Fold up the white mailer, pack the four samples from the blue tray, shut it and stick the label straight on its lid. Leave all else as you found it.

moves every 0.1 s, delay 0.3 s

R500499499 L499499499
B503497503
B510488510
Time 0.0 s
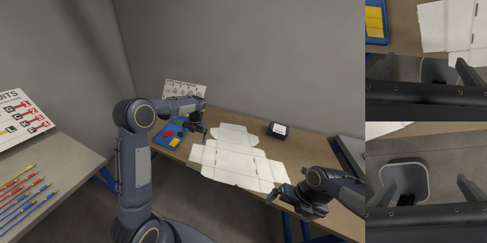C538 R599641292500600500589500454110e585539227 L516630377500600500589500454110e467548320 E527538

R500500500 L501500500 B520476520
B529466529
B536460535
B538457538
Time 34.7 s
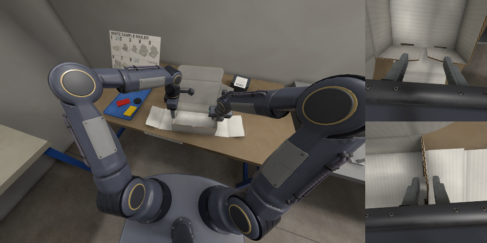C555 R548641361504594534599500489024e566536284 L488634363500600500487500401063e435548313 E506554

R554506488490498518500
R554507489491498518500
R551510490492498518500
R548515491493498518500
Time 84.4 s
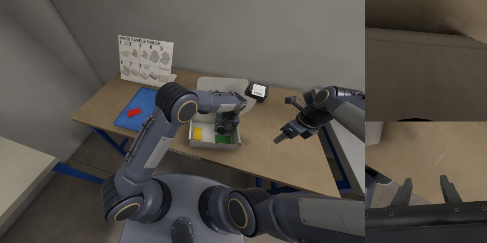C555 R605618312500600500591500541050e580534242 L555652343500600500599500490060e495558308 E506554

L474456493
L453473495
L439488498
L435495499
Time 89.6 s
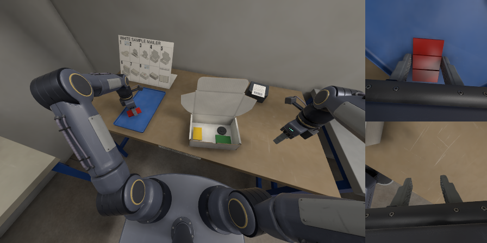C555 R605618312500600500591500541050e581534242 L422652380500600500549500413050e425552313 E506554

L500499499500500500490
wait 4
L500480499
L503462497500498500500
L519458486500492500500
L536467474500485500500
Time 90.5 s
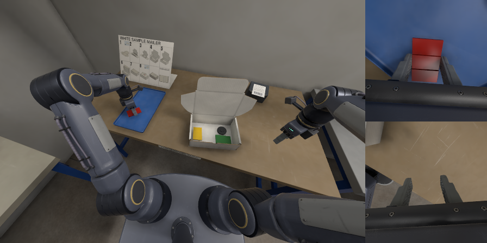C555 R605618312500600500591500541050e581534242 L422651379500600500549499413049e425552313 E506554

L546476466500481500500
L549483464500480500500
L550486463499479500500
L551487463499479500500
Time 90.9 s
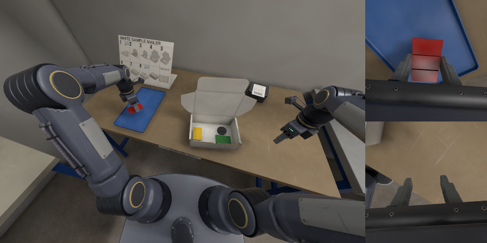C555 R605618312500600500591500541050e581534242 L432635372500600501562500421049e428544303 E506554

L551487462499479500500
L552487462500478499500
L552487464500479499500
L554488467499481499500
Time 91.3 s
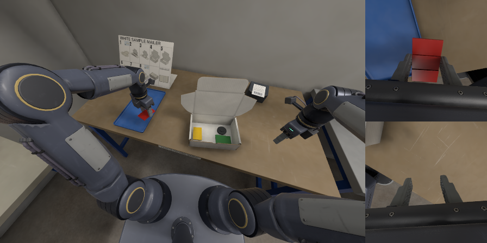C555 R605618312500600500591500541050e581534242 L454630357499600501583501444049e432536291 E506554

L557490476499484500500
L560494485499488500500
L564497493500491499500
L563499499500494499500
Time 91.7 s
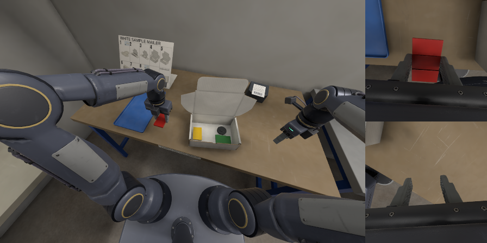C555 R605618312500600500591500541050e581534242 L476624343500600500595500470049e435533284 E506554

L564499502500496499500
L563499503500496499500
L565499502501495499500
L563502502501496500500
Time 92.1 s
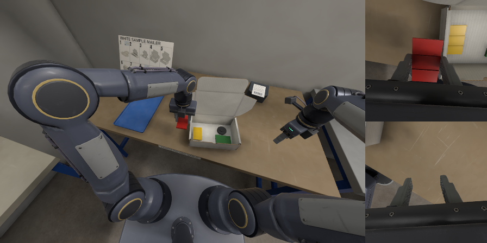C555 R605618312500600500591500541050e580534242 L503623340499600500598501482049e448534291 E506554

L554514503500497500500
L541529503500497499500
L523543503
L507551502
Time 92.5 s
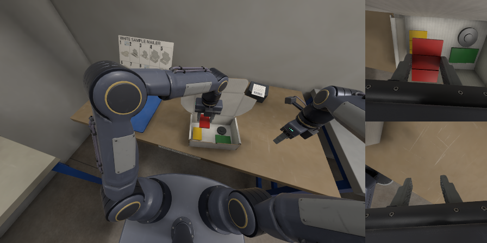C555 R605618312500600500591500541050e580534242 L530624342499600500599501488049e467538298 E506554

L498546501
L497536500
L498524500
L499513500500500500514
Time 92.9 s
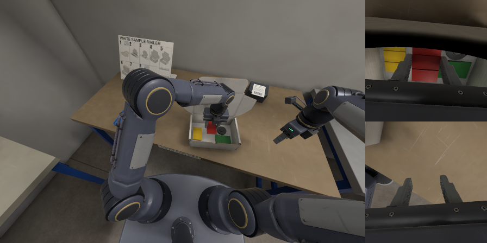C555 R605618312500600500591500541050e580534242 L538640343500600500599500490049e480546304 E506554

L499504499500500500509
hold
hold
L499499500
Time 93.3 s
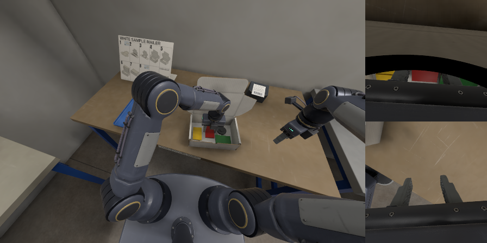C555 R605618312500600500591500541050e580534242 L538652343500600500599500490049e483550307 E506554

hold
hold
hold
hold
hold
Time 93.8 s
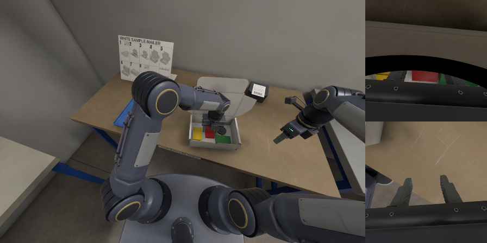C555 R605618312500600500591500541050e580534242 L538652343500600500599500490058e483550307 E506554

hold
hold
L498500499
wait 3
L499480499
L499461499
L499445499
L494444498500501500472
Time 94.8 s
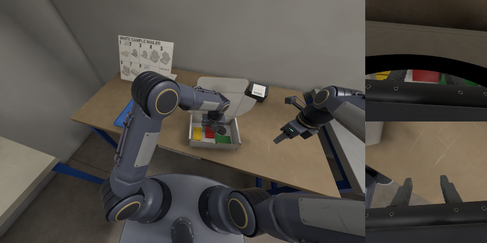C555 R605618312500600500591500541050e580534242 L538652343500600500599500490058e483550307 E506554

L477454492500504500500
L458470486500508500500
L445484483500510500500
L441491482500511500500
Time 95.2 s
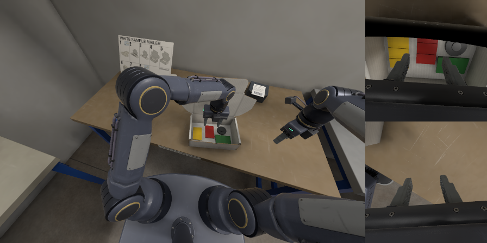C555 R605618312500600500591500541050e580534242 L538635343500600500599500490058e477543302 E506554

L439494483500512501500
L439495487500511501500
L438495496499510501500
L437496505499510501500
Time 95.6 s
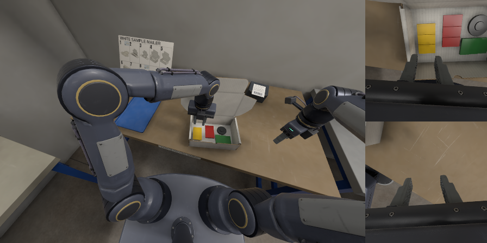C555 R605618312500600500591500541050e580534242 L516623336501600500597499476030e457535293 E506554

L439496512500509501500
L439496517500508500500
L439496520500508500500
L441496520500508501500
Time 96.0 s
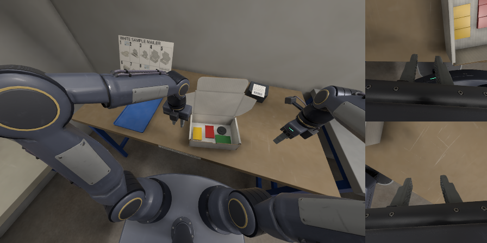C555 R605618312500600500591500541050e581534242 L494621334500600500593500463030e439532284 E506554

L439495520500508501500
L442496519500507501500
L450496516500506500500
L459497513500505500500
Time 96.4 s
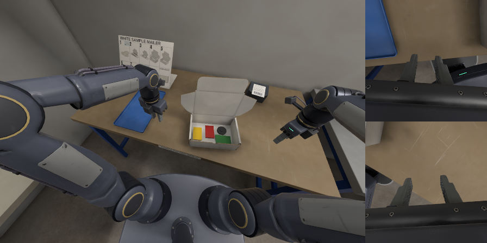C555 R605618312500600500591500541050e581534242 L466619343501600500587500450030e430533279 E506554

L477498507501503501500
hold
hold
L501500499500500500500
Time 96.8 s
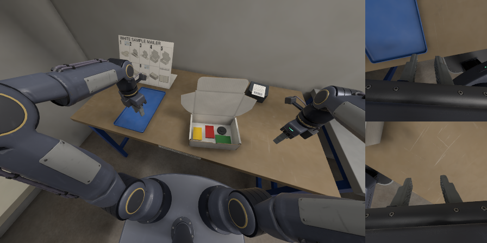C555 R605618312500600500591500541050e581534242 L446618349501600499582499443030e427533278 E506554

hold
B500499500
B495493500
L500499499 B487482500
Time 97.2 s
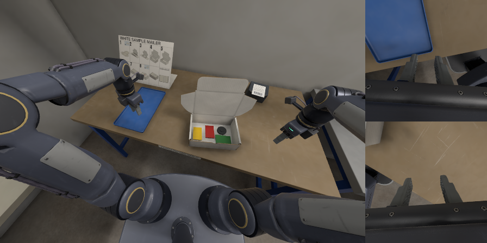C555 R605618312500600500591500541050e581534242 L442618351500600500581500441030e427534278 E506554

B478469500
B472459500
B468455500
B469455500
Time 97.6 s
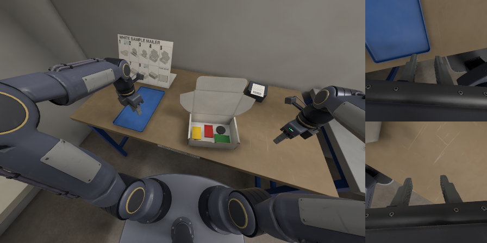C555 R605618312500600500591500541050e582534241 L443618350500600500581500441030e428533277 E506554

B472459500
B477467500
B485479500
hold
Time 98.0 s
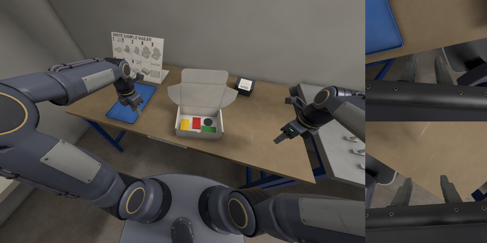C555 R605618312500600500591500541050e581534242 L442618351500600500581500441030e427534278 E506554

hold
hold
hold
hold
